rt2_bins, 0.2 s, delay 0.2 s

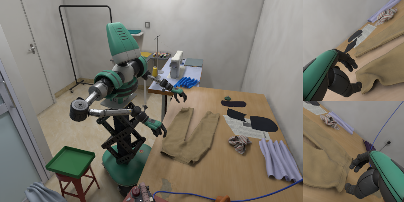R 446 -262 931, 31 1 -95, 95 6 31, 36, tips 15 21 124, 24 73 125, 6 73 125, -10 40 66, -21 39 60. L 438 262 899, 37 3 -93, -92 -9 -37, 34, tips 15 -22 124, 23 -71 126, 6 -72 125, -10 -40 66, -22 -39 59. Base. Camera 781 -1125 1731, -36 78 -51, 91 41 -1

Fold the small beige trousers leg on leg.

0 129 140 125 128 128 138 159 128 128 128 128 128 128 128 128 128 128 128 128 128 128 128 128 128 128 128 128 128 164 128 128 128 128 128 128 128 128 128 128 128 128 128 128 128 128 128 128
